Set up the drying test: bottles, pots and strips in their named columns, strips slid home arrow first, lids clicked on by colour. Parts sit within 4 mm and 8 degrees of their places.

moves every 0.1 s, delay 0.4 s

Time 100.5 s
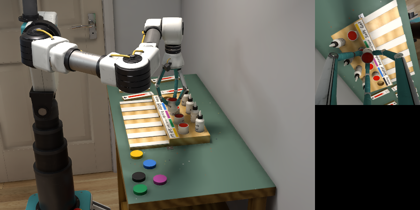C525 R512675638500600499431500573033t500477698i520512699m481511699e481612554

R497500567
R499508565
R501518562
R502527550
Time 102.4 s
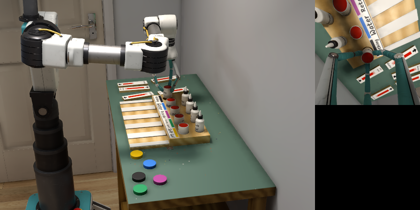C525 R509687694500600500431500573033t500477698i520512699m481511699e493618604

R499503500
R499505500e500500499
R499506501
R499506501
R499506501
R499506501
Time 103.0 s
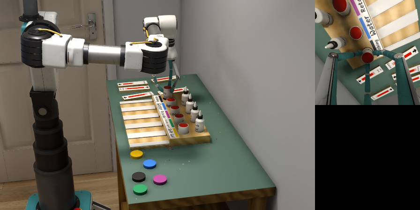C525 R509688694500600500431500573033t500477698i520512699m481511699e493618604

R499506501
R499506501
R499506501
R499505501
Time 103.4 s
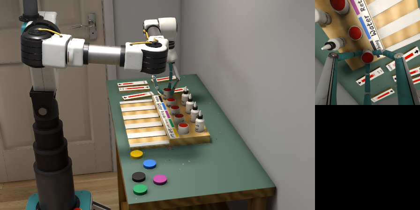C525 R509690694500600500431500573033t500477698i520512699m481511699e493619604

hold
hold
Rt500512497i484490494m517492494
R499499500t500505499i493495498m508496498
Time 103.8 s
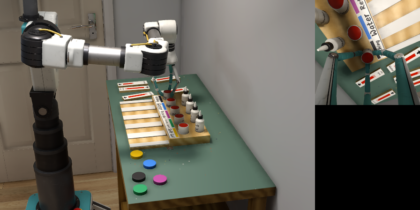C525 R509692694500600500431500573033t500477698i520512699m481511699e493620604

R499498500t500499500i500500501m499500500
Ri501501500m499500500
Rt500498500i501501500m498501500
R499497501500502500500t500498500i502501499
R499494501500513500500t500496500i503502500m497502500
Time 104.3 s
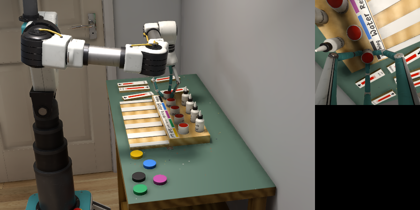C525 R509693694500600500431500573034t500476698i521512699m480512699e493621604

R500490501500525500500t500490500i509505500m491505500
R501489501500534500500t500485501i513507501m486508501
R501488502500536500500t500487501i512507501m487507501
R502488503500537500500m492505500
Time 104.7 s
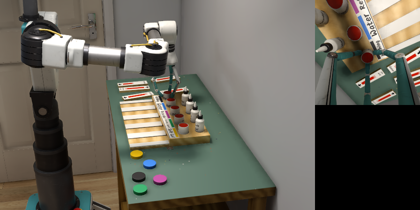C525 R509693694500600500433500574039t500473698i523513699m478513699e493621604

R504488503500537500500e500495504
R505490503500537500500t500499500e500495504
R507490504500537499500i501500500
R507492504500537500500
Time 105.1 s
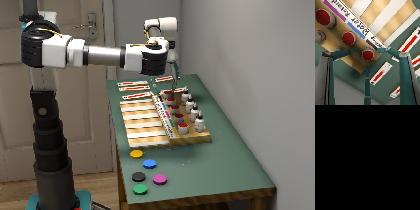C525 R510690694500600500462500592067t500459699i534520700m466520700e493620604

R508493505500537500500
R508494505500537500500
R509495505499537500500
R510496505500537500500
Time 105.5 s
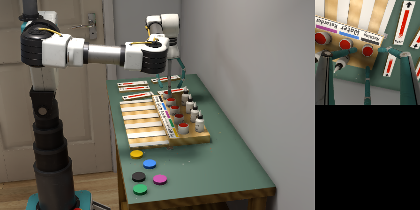C525 R512686695500600500507500600074t500457699i537522700m462522699e493619605

R510497505500537500500e500499507
R509498505500537499500e500499507
R509498505500537499500e500499509
R510499505500537500500e499501508
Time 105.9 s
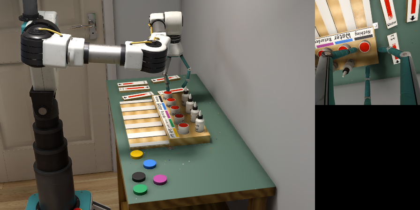C525 R516684697500600500556500583074t500457699i538522700m462522699e493619608

R510499505500537500500
R510500505500537500500
R509500505500537499500
R510500505500537499500
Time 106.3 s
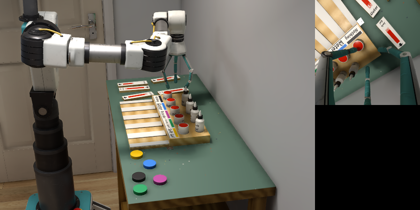C525 R520683698500600500588500548074t500457699i538522700m462522699e493619610

R510500505500537500500
R510500505500537500500
R509501505500537500500e498501508
R509501505500537499500e498501508
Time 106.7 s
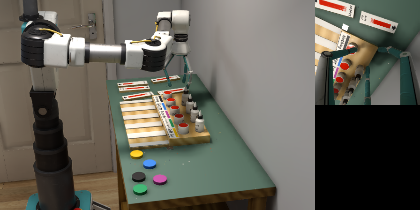C525 R524684700500600500600500504074t500457699i538522700m462522699e492620613

R510502505500537499500e498500510
R509503505500537500500
R508505505500537500500
R507506503500537500500
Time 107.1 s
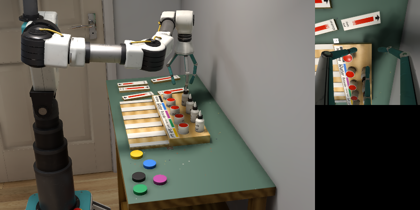C525 R528684701500600500591500458074t500457699i538522700m462522699e492621617

R505507503500535499500
R502505502500524499500
hold
hold
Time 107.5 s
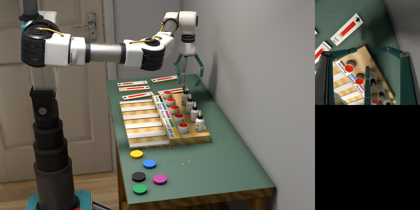C525 R531686703500600500562500422074t500457699i538522700m462522699e491621620

hold
B500501500
B498506500
B494516500
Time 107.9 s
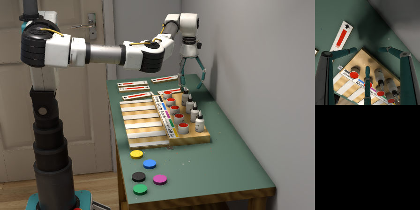C525 R533688703500600500539500408074t500457699i538522700m462522699e490624621

B489529500
R497499506499500500500 B486540500
B483549500
B480555500
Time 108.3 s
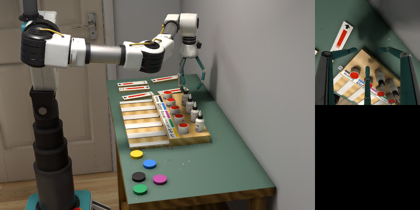C525 R533688703500600501539500408074t500457699i538522700m462522699e490624622

B478558500
B478559500
B478558500
B479555500
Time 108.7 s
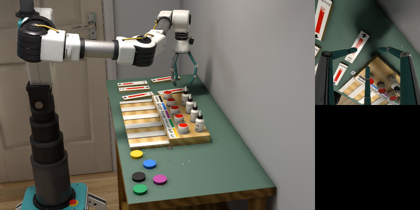C525 R525688719500600500539500408074t500457699i538522700m462522699e482623640

B482550500
B485543500
B488534500
B491523500
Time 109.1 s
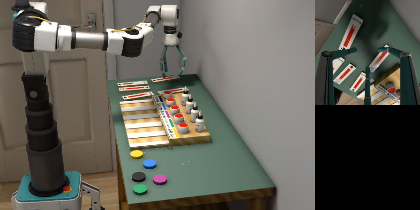C525 R512688748500600500539500408074t500457699i538522700m462522699e470623664

B496511500
hold
hold
hold
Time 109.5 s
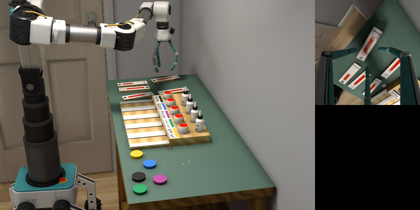C525 R504688763500600500539500408074t500457699i538522700m462522699e462624681

hold
hold
hold
hold
